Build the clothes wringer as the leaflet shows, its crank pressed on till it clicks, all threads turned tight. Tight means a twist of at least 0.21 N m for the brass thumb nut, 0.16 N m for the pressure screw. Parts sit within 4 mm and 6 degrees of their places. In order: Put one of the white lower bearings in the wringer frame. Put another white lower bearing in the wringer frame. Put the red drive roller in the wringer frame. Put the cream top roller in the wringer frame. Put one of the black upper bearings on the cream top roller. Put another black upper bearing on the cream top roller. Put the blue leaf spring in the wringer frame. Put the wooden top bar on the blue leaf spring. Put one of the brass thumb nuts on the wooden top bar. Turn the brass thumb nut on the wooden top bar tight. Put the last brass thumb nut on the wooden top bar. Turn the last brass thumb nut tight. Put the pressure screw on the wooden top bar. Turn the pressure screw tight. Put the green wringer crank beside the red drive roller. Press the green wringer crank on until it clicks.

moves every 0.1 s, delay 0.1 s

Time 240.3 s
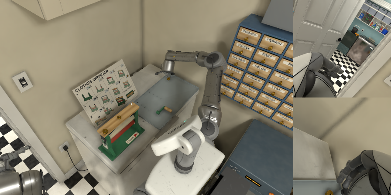C547 R543757551520596521473484595035t514525634i525576635m507576636r489543571e599670466 L364689352501544590600493502104t509510633i525388635m506387635r489387631e406747273

R513508517502484500500e512516501
R508504509502490501500e505509501
R503500503
hold
hold
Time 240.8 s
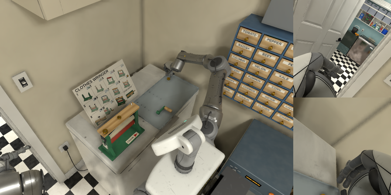C547 R547760558515595526453483587035t514525634i525576635m507576636r489543571e602675466 L364689353501544590600493502104t509510633i525388635m506387635r489387631e406747273

hold
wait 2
R499499498
hold
hold
R500500499
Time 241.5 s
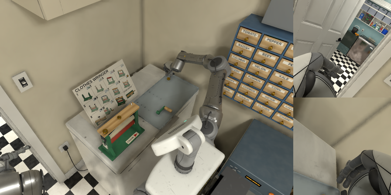C547 R547761558515595527453483587035t514525634i525576635m507576636r489543571e602675466 L364690353501544590600493502104t509510633i525388635m506387635r489387631e406747273

R501508501
R503518505
R504524507500500499500
R504526507
R503522505
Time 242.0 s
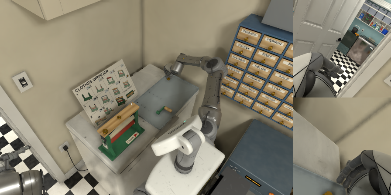C547 R548771561516595526453484587035t514525634i525576635m507576636r489543571e598680469 L364690353501544590600493502104t509510633i525388635m506387635r489387631e406747273

R502517502500499500500
R502513500
R501510499500500500500
R500506499
hold
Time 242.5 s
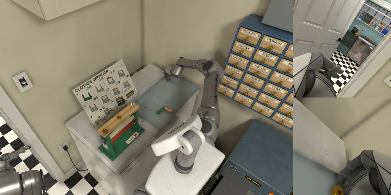C547 R548777562516595526452484587034t515526634i525576635m507576636r489543571e595684470 L364689352501544590600493502104t509510633i525388635m506387635r489387631e406747273

hold
hold
Rt500500501m500498500
Rt501504501i500496501m500495500
Rm500495500
Rt501505500i500495500m500494500
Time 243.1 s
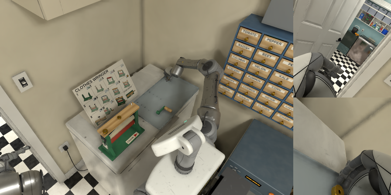C547 R549777562516595526452485587030t515527635i525573636m507572636r489543571e595684470 L364690352501544590600493502104t509510633i525388635m506387635r489387631e406747273

R500503500t501506500i500494500m500494500
Rt501507500i500493500m500494500
Ri500494500m500499500
Rt501504499i500498499m500498499
Rt501510497i499496498m500496498r500500499
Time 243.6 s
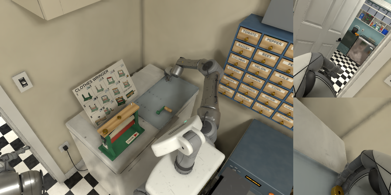C547 R548777561516595526452485587022t515529635i526568636m507568636r489543571e595684470 L364690352501544590600493502104t509510633i525388635m506387635r489387631e406747273

Rt502517495i499493497m500492497r500500497
Rt502521494i499491497m500491496
Rt502520495r500500497
Rt502519495m499492497r500500497
Rt502519494r500500497
Rt502519494r500500497
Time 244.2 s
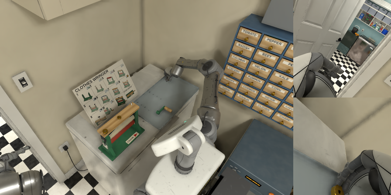C547 R548777561516595526452485587019t515531634i526567635m507566635r489543566e595684470 L364689352501544590600493502104t509510633i525388635m506387635r489387631e406747273

R500500500t502519494r500501497
R500490500t502518495i498491497r500501497
R499478498t501518495r500501497
R493468485500499501500t501518495r500501498
R485466470500497500500t501518495
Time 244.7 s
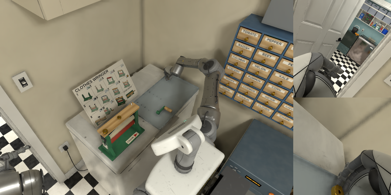C547 R548772561516595526452485586019t515531634i526567635m506566635r489544562e599679468 L364690353501544590600493502104t509510633i525388635m506387635r489387631e406747273

R479468462500497500500t501518495r500502499e512477490
R476471458500497500500t501518495e511480490
R476473457500497500500t501518495e510484491
R476474457499496499500t501518495
R476473457499496499500t501518495
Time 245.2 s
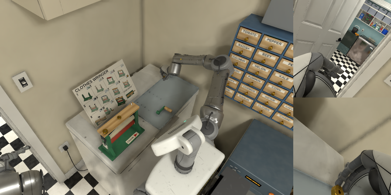C547 R536756540513595528447483583019t515531634i526567635m506566635r489546560e607669462 L364690352501544590600493502104t509510633i525388635m506387635r489387631e406747273

R476473457499496500500t501518495
R476473457499496500500t501518495
R476473457499497500500t501518495
R476473457499497499500t501518495
R476474457499496499500t501518495e492489499
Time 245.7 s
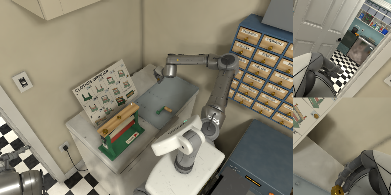C547 R523742518512595529442483579019t515531634i526567635m506566635r489546560e610665459 L364689352501544590600493502104t509510633i525388635m506387635r489387631e406747273

R476474457499496500500t501518495e490486499
R476474457499496500500t501518495
R476473457499496499500t501518495
R477473458499497499500t500518495
R476474457499497500500t500518495
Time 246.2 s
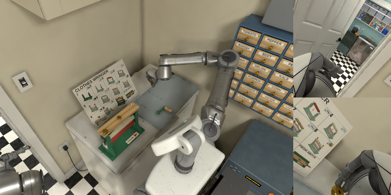C547 R510728495510595529436484575019t515532634i526567635m506566635r489546560e605658458 L364690352501544590600493502104t509510633i525388635m506387635r489387631e406747273

R476474457500496500500t500518495e478481499
R477474457500496500500t500518495e474479497
R477475457499496499500t500518495
R475478456499496499500t500518495
R475483455500496500500t500518495
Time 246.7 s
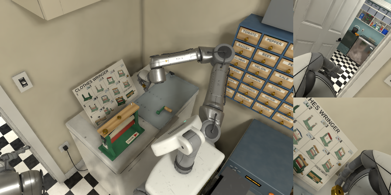C547 R497714472508595529431484570019t515531634i526567635m506566635r489546560e592647457 L364690352501544590600493503104t509510633i525388635m506387635r489387631e406747273

R474490454500496500500t500518495e461480495
R474495454499496500500t500518495e457480493
R476501457499497500500t500518495
R480507463500497500500t500518495
R489513478500497500500t500518495
